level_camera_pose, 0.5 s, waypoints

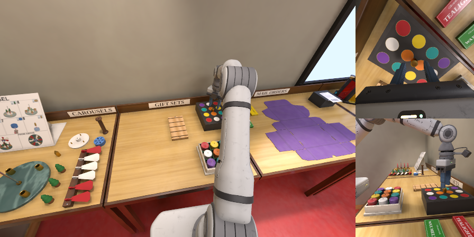R 233 595 739, 0 100 -1, 81 -1 -58, 42. Base. Camera 705, 0 69 72, 100 0 0
R558649435500600499581499442042 B500500500

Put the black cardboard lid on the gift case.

R557656434500600499581500442042
